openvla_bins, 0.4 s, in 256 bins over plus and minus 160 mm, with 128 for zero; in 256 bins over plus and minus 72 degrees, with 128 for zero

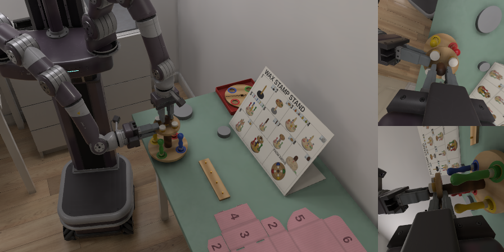R -125 9 1578, 93 -26 25, 0 69 72, 11. L -86 -36 1556, 0 69 72, 85 -38 36, 24. Base. Camera 1279, 0 -70 -71

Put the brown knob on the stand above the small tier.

128 128 128 128 128 128 0 128 132 133 128 128 128 0 128 128 128
